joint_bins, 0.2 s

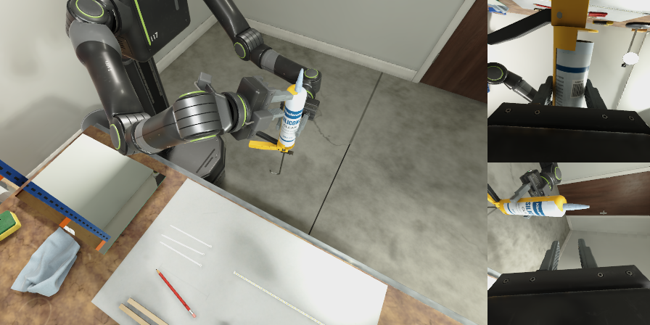R joints 60 40 71 91 -90 49, 684 -246 1204, 36 83 -42, 17 39 91, 32. L joints 54 -6 44 87 -69 -83, 676 -130 998, 9 -99 -4, 100 9 -1, 50. Torso joints 698. Camera 818 -630 1612, -27 46 -85, 87 50 -1

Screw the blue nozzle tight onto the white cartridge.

128 128 128 128 128 128 74 129 129 129 133 122 140 23 128
